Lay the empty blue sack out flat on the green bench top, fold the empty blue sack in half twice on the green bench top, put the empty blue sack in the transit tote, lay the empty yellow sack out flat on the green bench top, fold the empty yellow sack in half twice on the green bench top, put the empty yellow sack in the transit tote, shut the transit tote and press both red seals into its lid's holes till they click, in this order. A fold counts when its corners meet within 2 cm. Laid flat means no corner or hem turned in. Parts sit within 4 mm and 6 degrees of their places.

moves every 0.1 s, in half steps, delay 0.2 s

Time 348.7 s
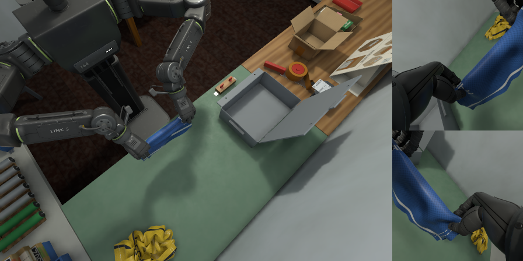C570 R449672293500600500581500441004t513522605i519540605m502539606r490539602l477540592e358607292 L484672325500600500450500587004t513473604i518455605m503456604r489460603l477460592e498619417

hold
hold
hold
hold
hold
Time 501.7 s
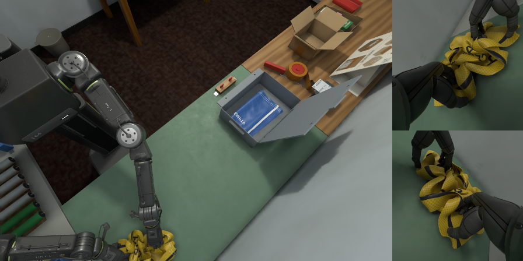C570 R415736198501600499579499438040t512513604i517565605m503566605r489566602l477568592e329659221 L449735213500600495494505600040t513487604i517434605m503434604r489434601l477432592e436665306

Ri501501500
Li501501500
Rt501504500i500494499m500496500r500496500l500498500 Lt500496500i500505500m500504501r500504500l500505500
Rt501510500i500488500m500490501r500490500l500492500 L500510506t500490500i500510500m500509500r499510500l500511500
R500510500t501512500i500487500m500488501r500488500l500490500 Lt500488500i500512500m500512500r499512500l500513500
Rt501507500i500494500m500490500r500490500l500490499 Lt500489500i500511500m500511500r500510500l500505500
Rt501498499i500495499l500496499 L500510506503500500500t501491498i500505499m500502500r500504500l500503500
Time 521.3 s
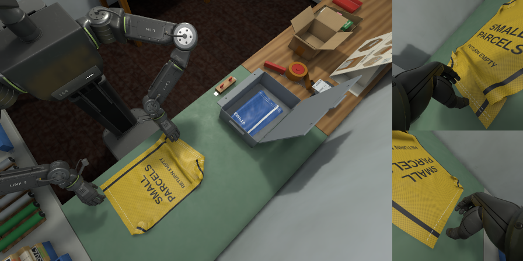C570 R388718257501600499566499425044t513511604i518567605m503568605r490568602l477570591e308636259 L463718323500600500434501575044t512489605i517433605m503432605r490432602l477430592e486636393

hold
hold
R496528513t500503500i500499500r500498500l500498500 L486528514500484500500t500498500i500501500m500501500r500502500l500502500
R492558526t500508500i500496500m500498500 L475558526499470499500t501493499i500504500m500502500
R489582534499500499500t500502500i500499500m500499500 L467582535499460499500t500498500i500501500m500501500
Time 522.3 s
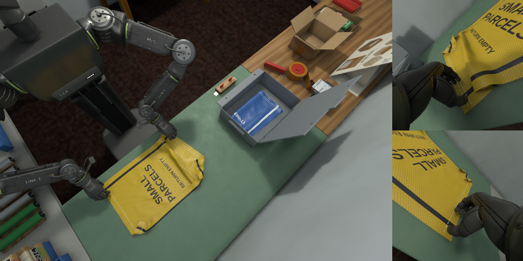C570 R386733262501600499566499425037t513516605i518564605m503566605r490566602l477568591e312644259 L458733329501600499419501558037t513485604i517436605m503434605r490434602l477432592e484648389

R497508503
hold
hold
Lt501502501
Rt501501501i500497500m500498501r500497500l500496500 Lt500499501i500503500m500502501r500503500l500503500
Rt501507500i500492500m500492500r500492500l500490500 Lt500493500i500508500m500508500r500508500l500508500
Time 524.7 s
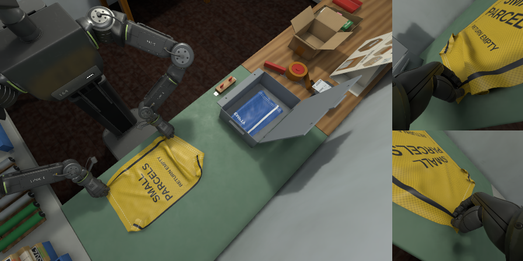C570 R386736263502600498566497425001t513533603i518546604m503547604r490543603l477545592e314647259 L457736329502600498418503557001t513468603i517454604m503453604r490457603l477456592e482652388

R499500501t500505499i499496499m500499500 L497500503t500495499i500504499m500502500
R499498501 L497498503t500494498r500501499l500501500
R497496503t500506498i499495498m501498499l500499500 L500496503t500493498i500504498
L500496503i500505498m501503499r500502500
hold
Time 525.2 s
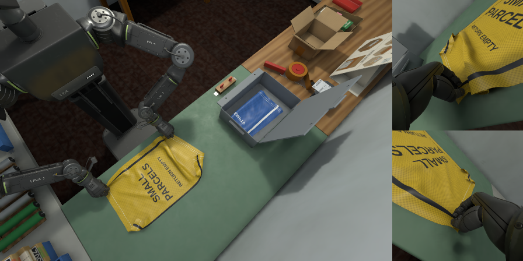C570 R386736263502600498566498425001t513533603i517545605m503546604r490542603l477544592e314647259 L457736329502600498418502557001t513468603i517455605m503454605r490458602l476457592e482652388

R499496501
hold
Ll500501500
hold
hold
hold
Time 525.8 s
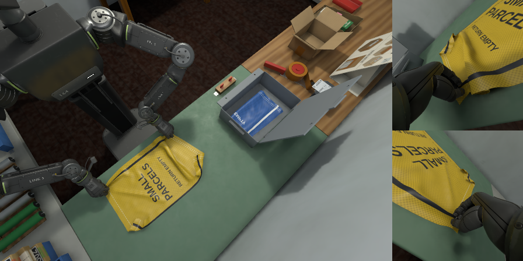C570 R386735263502600498566498425001t513533603i517545605m504546604r490542603l477543592e313646259 L457735329501600498418502557001t513468603i518455605m504454605r490459603l476458592e483651388

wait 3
R514464491499500499500e506478494 L528466499499506499500
R529428481 L557430499500512497500
R541398472497500497500 L581398497497518497500e527412567
R546388469 L590388498497520497500e523404577
R546384467496500499500 L590386498497520497500e514422592
R546384467496500499500 L592384497497520497500
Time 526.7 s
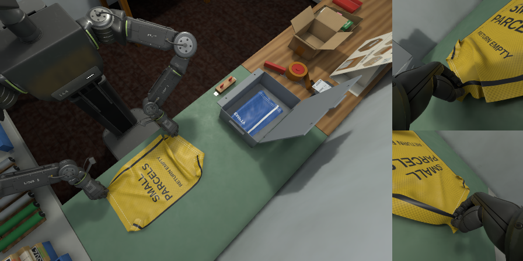C570 R390727260502600498566497425000t513533603i517545605m504546604r490542603l477543592e313642258 L464727328503600498421503561001t513468603i518455605m504454605r490459603l476458592e485644393

R547384465 L590384496497520497500
R550384465497500497500e515446493 L592382491496520496500
R554384461496500496500 L589384483494516494500
R559386457493500493500 L587384476493512493500
R561388451491500492500 L583386466491506492500
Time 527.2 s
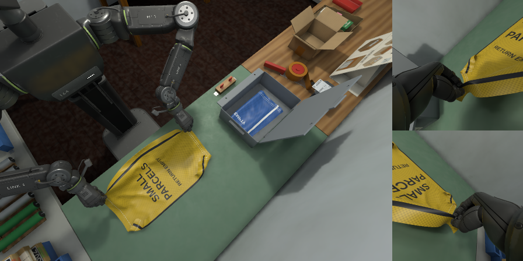C570 R400702252504600496566494425000t513533603i517545605m504546604r490542603l477543592e314631257 L484702327504600495431506572001t513468603i518455605m504454605r490459603l476458592e487629411

R566388446490500490500e534452497 L581386459490502490500
R568388444488500489500e544452498 L580388452488500489500
R573388442488500489500 L580388449488500489500e498456476
R573388442488500489500 L578388448488500489500
R574390441487500490500 L580390446488500489500
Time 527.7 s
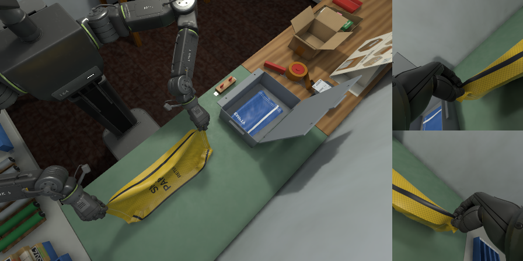C570 R412682243509599490566487426000t513533603i517545605m504546604r490542603l477543592e319622256 L499682320509599490434513574001t513467603i518455605m504454605r490459603l476458592e486621415

R575396436486500489500 L580396441488500489500
R579406429486500489500 L584406433487500488500
R585422421484500485500e571478504 L588420423484500485500
R589438411483500483500 L590436415483500483500
R592452405481500482500 L592452405481500482500e495496401
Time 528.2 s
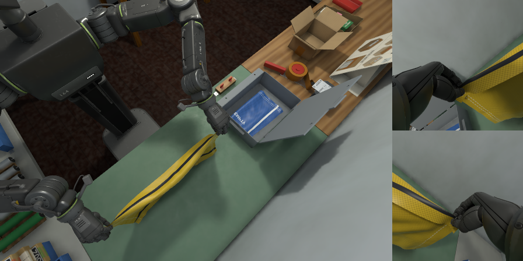C570 R429660228516597482565476427000t513533603i517545605m504546604r490542603l477543592e329614256 L517660306516597482436524573001t513467603i518455605m504454605r490459603l476458592e486613408

R592464399481500482500 L593464401481500482500
R591472397480500481500 L591472397481498482500
R587478401481500482500 L587476401481498482500
R562484430484502488500 L562484430486498486500
R535490461 L535492461
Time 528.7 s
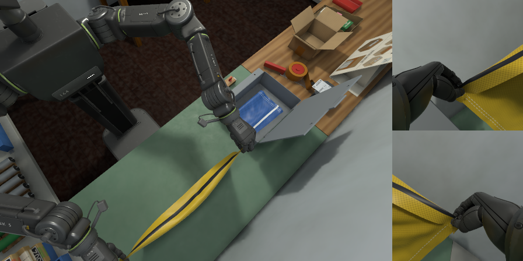C570 R447651208526592471561461431000t513533603i517545605m504546604r490542603l477543592e346614258 L536651287526592471439539569001t513467603i518455605m504454605r490459603l476458592e484612389

R510496487493502496500
L500498500497500497500
L496498504
L496500501499500499500
hold
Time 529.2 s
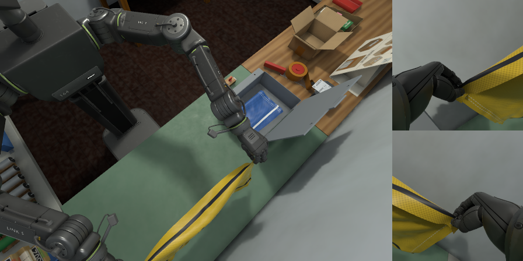C570 R454649201530589466559455433000t513533603i517545605m504546604r490542603l477543592e356617259 L543649279530589466441545567001t513467603i518455605m504454605r490459603l476458592e482616377

hold
hold
L496498504
hold
hold
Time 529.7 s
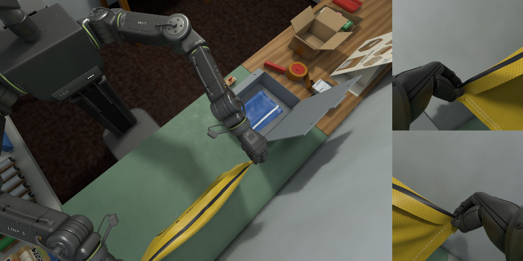C570 R454649200530589466559454433000t513533603i517545605m504546604r490542603l477543592e356617259 L543649279530589466441546567001t513467603i518455605m504454605r490459603l476458592e482616377

hold
hold
hold
hold
hold
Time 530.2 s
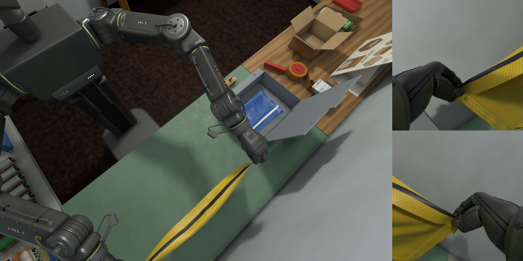C570 R454649200530589466559454433000t513533603i517545605m504546604r490542603l477543592e356617259 L543650279530589466441546567001t513467603i518455605m504454605r490459603l476458592e482616377

hold
hold
hold
hold
hold
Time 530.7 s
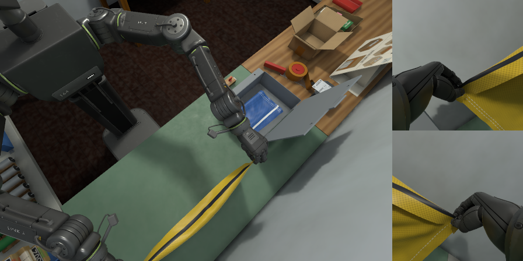C570 R454649200530589466559454433000t513533603i517545605m504546604r490542603l477543592e356617259 L543649279530589466441546567001t513467603i518455605m504454605r490459603l476458592e482616377

hold
hold
hold
hold
hold
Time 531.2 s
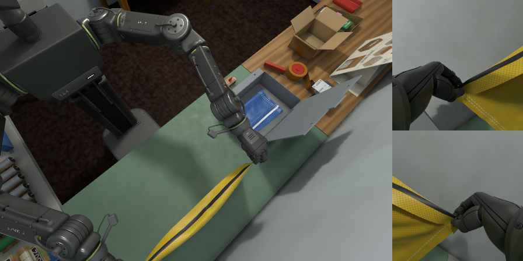C570 R454649200530589466559454433000t513533603i517545605m504546604r490542603l477543592e356617259 L543649279530589466441546567001t513467603i518455605m504454605r490459603l476458592e482616377

hold
hold
hold
hold
hold
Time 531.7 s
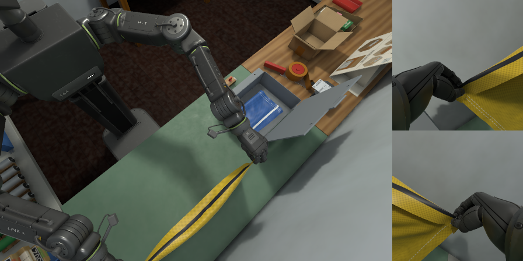C570 R454649200530589466559454433000t513533603i517545605m504546604r490542603l477543592e356617259 L543649279530589466441546567001t513467603i518455605m504454605r490459603l476458592e482616377

hold
hold
hold
hold
hold
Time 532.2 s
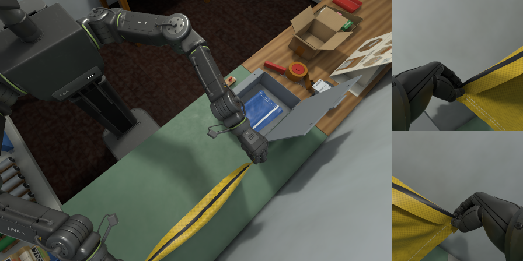C570 R454649200530589466559454433000t513533603i517545605m504546604r490542603l477543592e356617259 L543649279530589466441546567001t513467603i518455605m504454605r490459603l476458592e482616377

hold
hold
hold
hold
hold
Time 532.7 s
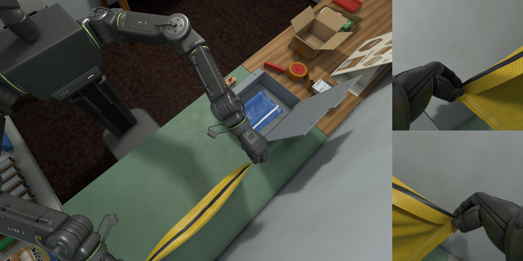C570 R454649200530589466559454433000t513533603i517545605m504546604r490542603l477543592e356617259 L543649279530589466441546567001t513467603i518455605m504454605r490459603l476458592e482616377

hold
hold
hold
R494534503e503516500 L497534506
R487568507e496528496 L492568511
R465586530507498504500 L471586536506500506500e513524532
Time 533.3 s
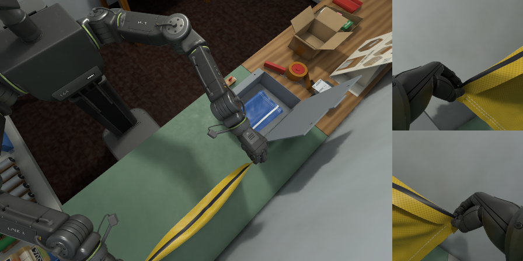C570 R454649200530589466559454433000t513533603i517545605m504546604r490542603l477543592e356617259 L543650279530589466441546567001t513467603i518455605m504454605r490459603l476458592e482616377

R443578556513500510500 L446578562512500511500e518508565
R422566581517500514500 L425564583516500515500e519496587
R413558594517500517500 L411556595517500517500e516496593
R411560598519500518500 L410560596519500518500e511500583
R415564593519500518500 L414566592519502518500
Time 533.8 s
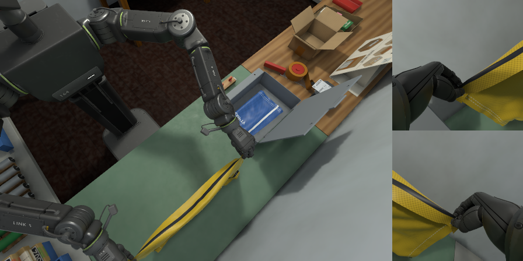C570 R446664209526592471561461431000t513533603i517545605m504546604r490542603l477543592e348620257 L536664288526592471439539569001t513467603i518455605m504454605r490459603l476458592e485619386

R421574588520500517500 L420576586520502519500
R422582583520498517500 L422584583519500518500
R424588582520498517500 L424588582519500515500
R425590581517500517500e463522498 L425590581519500515500e499522547
R426590579517500517500 L426590579519502515500e498522545
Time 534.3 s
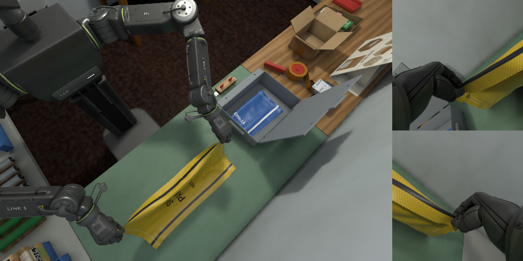C570 R430678227516597482564476427000t513533603i517545605m504546604r490542603l477543592e335622255 L520679306515597482435524573001t513467603i518455605m504454605r490459603l476458592e487620402

R428592578516500515500 L429592579517500517500e498524537
R428594578517500517500 L429594579517500517500e496526538
R428594578516500515500 L428594578516500515500e498528534
R429594579517500514500 L428594578516500515500e496528530
R428592578517500514500 L428594578516500515500
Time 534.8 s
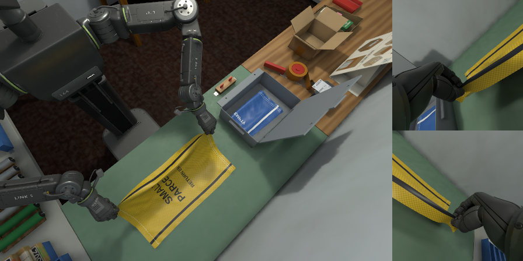C570 R416697243506600493566491425000t513533603i517545605m504546604r490542603l477543592e327627255 L506697322506600493434509575000t513467603i518455605m504454605r490459603l476458592e487626412

R429594579520500517500 L429594576519500518500
R431592575522500521500 L431592575522500521500
R436588569526500525500 L436588572527500524500e497530506
R445584560527498526500 L443584562529500525500e500528492
R463580542520500517500 L463582542520502517500
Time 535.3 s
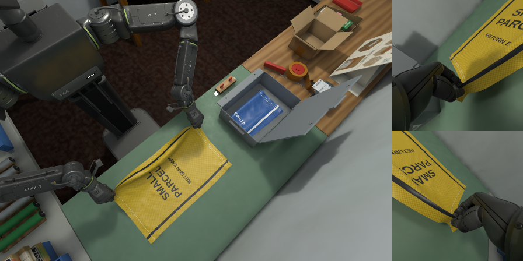C570 R402716258495600506566508425000t513533603i517545605m504546604r490542603l477543592e323635256 L492716337494600506434492575001t513468603i518455605m504454605r490459603l476458592e486631418

R483580520504500504500 L483580517504502504500
R507570493490500490500e520544505 L507570493490500490500
R522558477481500482500e521542507 L521556476480500483500
R521536476484500485500e517530505 L521536476
L512518484489500492500
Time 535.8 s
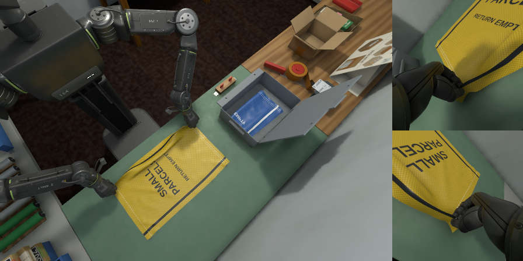C570 R397730264488598514565519426000t513532603i517545605m504546604r490542603l477543592e325642256 L486730343488598514435481574000t513468603i518455605m504454605r490459603l476458592e486638416

Rt500506498
L500500497497500497500
hold
L499498501
L499498501
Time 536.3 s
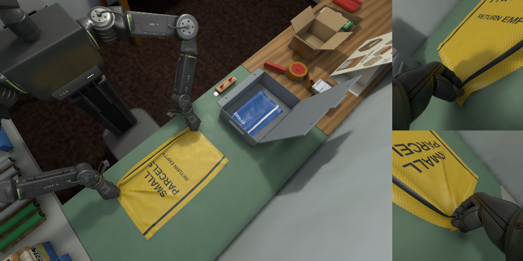C570 R400735261494600507566509425001t513533603i517545605m504547605r490542603l477543592e327646257 L489735340493600507434491575000t513468603i518455605m504454605r490459603l476458592e485643414

hold
hold
R499500499
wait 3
R496504501494500494500i500495499m500498500 L497502503496500496500i500505499l500499500
R494506506490500490500t500498501i501503501m499505501r499507501l498507502 L494504506491500492500t500501500i500497501m499495501r499492501l498493502
R492508509487500488500t499484502i501517501m499512501r499517501l498514503 L492506509487500488500t500515501i500483501m499485501r499479502l498481502
R490508510486500486500t499474501i500524500m500523500r500526500l501523501 L492506511486500486500t500525501i500477500m500476500r500473500l500475501
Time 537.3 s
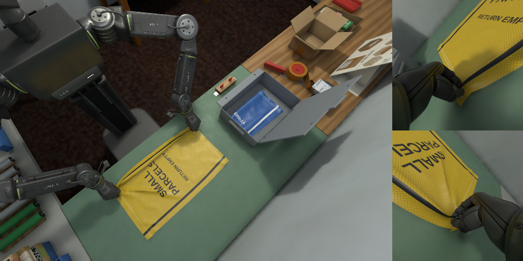C570 R400735261494600507566509425001t513533603i517545605m504547605r490542603l477543592e327646257 L489735340494600506434491575000t513468603i518455605m504454605r490459603l476458592e485643414

R489508512t499476501i500523500r500525499l500522499 L490506513t500524501i500479500m500479500r500474499l501479499
R487508510t500484500i500523499m500519500 L490506513494500494500t500517500i500478498m500482499r501485498l503485498
R486508512t500489500m500514499l501510498 L489506514t500510500i500483498m500487499l502491498
R482508513499500499500t501490500i500504500m500506500 L489506517t500508500i500494500m500496500
R480508514t501490499i500497500m500499500 L488506519t500508500i500502501m500501501
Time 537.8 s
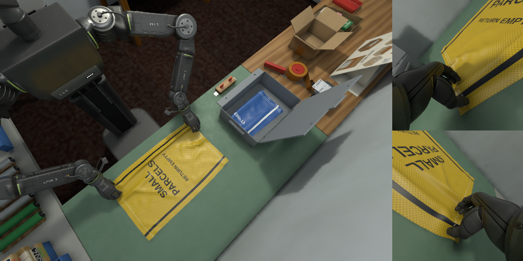C570 R398736262502600499566498425046t512512604i518570605m504570605r489571603l476569593e324649258 L488736342501600499434502575047t513490604i518431605m503430605r489429603l476430593e484646418

R481508517t501491499 L486506520499500499500m500504501
R482508516m500497500 L488506519i500504500
R482506516 L488506519t500501500i500501500m500500499r500502500l500501500
R480506514 L488506519t501493500i500503500m500501500r500504500l500504500
R480506514t500499501i500498500r500499500l500499500 L486506520t501487500i500505501m500502500r500504500
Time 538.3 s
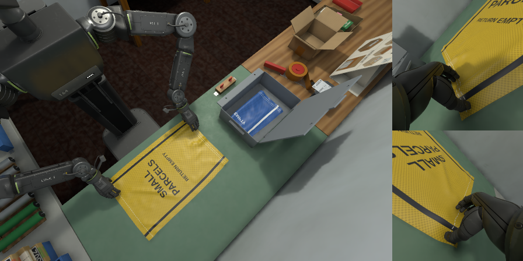C570 R396736264502600499566498425057t513504604i518573605m503574605r489573602l477574592e321650259 L486736344501600498434502575057t512496604i518426605m503426605r490427602l477425592e483646421

R483506514t500507501i500495500m500498500r500494500l500495500 L486506520t501500500i500500501m500501500r500498500l500499500
R482506516t500513501i500493500m500497500e496502501 L488506519t500504500i500498500l500496500
R483508514t499502500i500501500m500499500r500502500l500501500 L489506517t499508500
R482504513m500501500l500503500 L488504519t499509500
R483490512499500501500 L486490517500500500500
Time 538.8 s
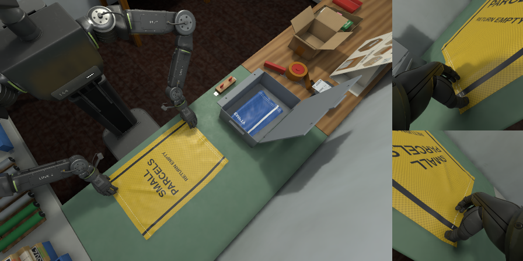C570 R393736267502600499566498425050t513507604i518569605m503572605r489569602l477570592e319650259 L484736348502600498434502575048t513488604i518428606m503428605r490428602l477426592e482646424

R487472510t499494500l500502500 L489470512501500501500t499508500
R511442497501498501500t499495500 L503442489501502501500e504468507
R541422478503496503500t500498500 L516420457503504503500t500499500
R576426456503492503500t500500501e542450482 L535426420503508503500t500497500
R601442442501490501500e566460483 L548442393501510501500t500496500
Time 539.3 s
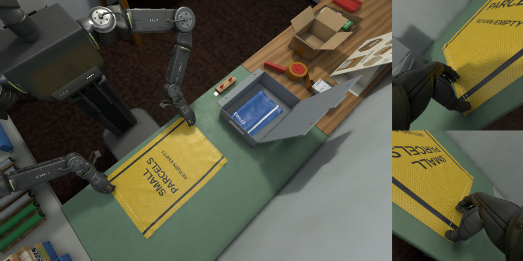C570 R390732269501600499566498425054t513506604i518572605m503573605r489573602l477575592e317648259 L482732350501600499434501575058t512498604i518427605m503428605r490427602l477425592e482644427

R618458433500488500500t500501500e586466486 L557458374500512500500
R618466433500488500500e585472490 L557466377500512500500
R587474450e566478495 L541474409
Re538488498 L522482449
hold
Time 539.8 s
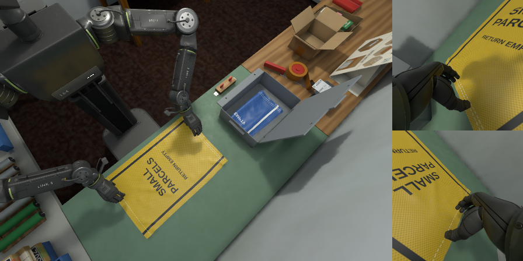C570 R409721258500600500571500430054t513506605i518572605m503573605r489573602l477575592e328640256 L491721330500600500439499579054t512494604i518427605m503428605r490427602l477425592e486638414

hold
R499498501
hold
B504499500
B514495499
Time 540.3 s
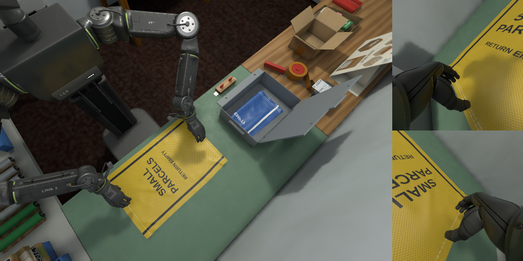C570 R415719255500600500572500431054t513506604i518572605m503573605r489573602l477575592e333639255 L494719324500600500440500580054t512494604i518427605m503428605r490427602l477425592e487637408

B526490498
B535486497
B536486496
B528489497
B514494498
